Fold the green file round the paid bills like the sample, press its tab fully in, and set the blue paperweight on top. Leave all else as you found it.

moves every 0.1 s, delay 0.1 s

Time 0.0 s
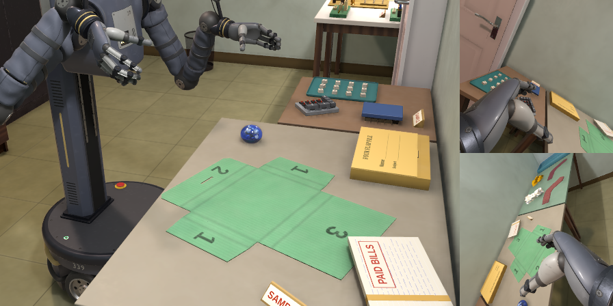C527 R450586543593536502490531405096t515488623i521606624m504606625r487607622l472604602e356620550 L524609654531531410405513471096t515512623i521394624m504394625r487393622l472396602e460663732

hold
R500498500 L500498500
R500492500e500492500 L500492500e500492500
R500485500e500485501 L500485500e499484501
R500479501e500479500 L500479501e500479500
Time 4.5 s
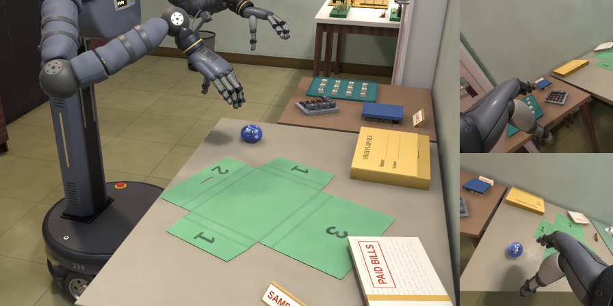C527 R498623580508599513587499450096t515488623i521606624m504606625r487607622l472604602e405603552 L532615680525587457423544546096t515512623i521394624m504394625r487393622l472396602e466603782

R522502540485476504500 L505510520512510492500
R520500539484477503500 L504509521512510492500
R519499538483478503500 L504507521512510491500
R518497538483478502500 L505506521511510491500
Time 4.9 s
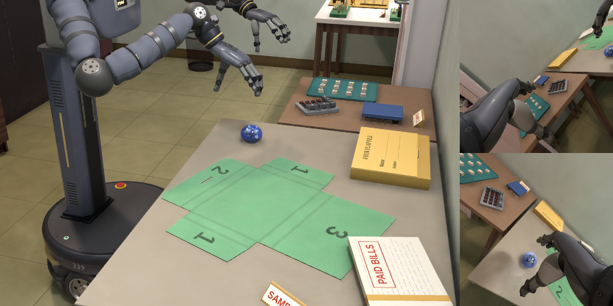C527 R508623597501599489599497484096t515488623i521606624m504606625r487607622l472604602e423603559 L535619690531590470438543566096t515512623i521394624m504394625r487393622l472396602e465591790

R517494537482478502500 L505505521511510491500
R515493535482479502500 L505504521511510491500
R509495524488486501500 L504502514507506494500
L501500505502502498500
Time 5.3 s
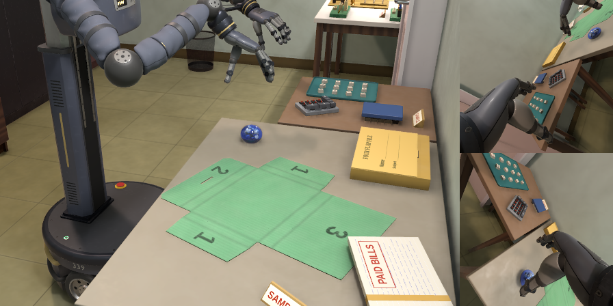C527 R514621610504594466599501514096t515488623i521606624m504606625r487607622l472604602e437599566 L537621699539589478453540579096t515512623i521394624m504394625r487393622l472396602e464581795

R500500500
hold
L500500500
hold
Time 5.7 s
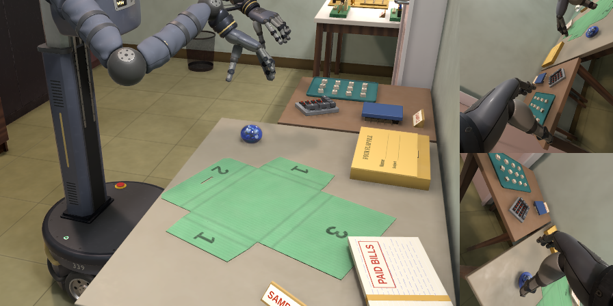C527 R515621610504594466599500514096t515488623i521606624m504606625r487607622l472604602e437599566 L537621698539589478453540579096t515512623i521394624m504394625r487393622l472396602e464581795

Ri500501500
Rt500495498i500507497m500503498r500501499
Rt499487494i500515492m500511494r500507496l500503498
Rt498481488i500520486m500515490r500512493l499509493
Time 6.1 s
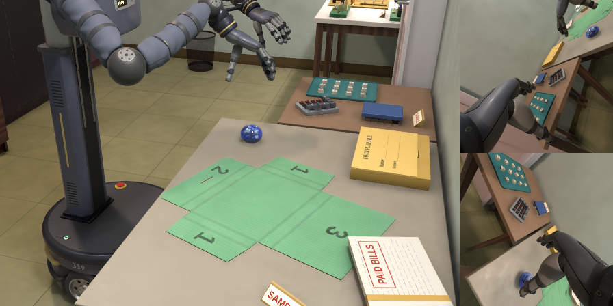C527 R515621610504594466599500514096t515483621i521611622m504610623r487609620l472605602e437599566 L537621699539589478453540579096t515512623i521394624m504394625r487393622l472396602e464581795

Rt499482487i500518486m500519486r500519487l498517486
Rt500489490i500511489m500514489r500513490l498517484
Rt501494494r500508493
Rt501498497r500506495
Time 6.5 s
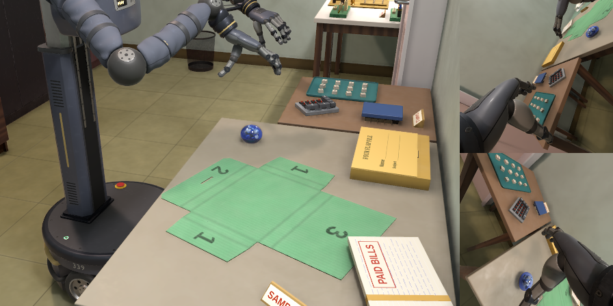C527 R515621610504594466599500514096t514464608i521629608m504630609r487626608l470621588e437599566 L537621699539589478453540579096t515512623i521394624m504394625r487393622l472396602e464581795

Rl499504495
Rl499503496 Lt502499500i500499499
Lt527482502i501494497m500494499r500498500
Lt554452492i503477488m500480496r499489496l498497498
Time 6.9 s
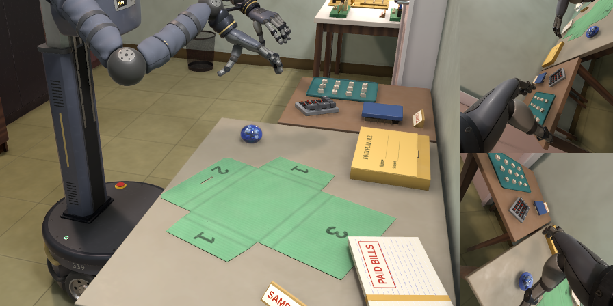C527 R515621610504594466599500514096t515464606i521630607m504630608r487631605l470623585e437599566 L537621699539589478453540579096t523508624i521393623m504392625r487392622l472396602e464581795

Lt555425473i504470481m500467488r497476488l495493495
Lt523413456i504474480m500467484r496474484l491486489
Lt488430459m500479486r496475481l491484486
Lt477461477m501490491l493489489
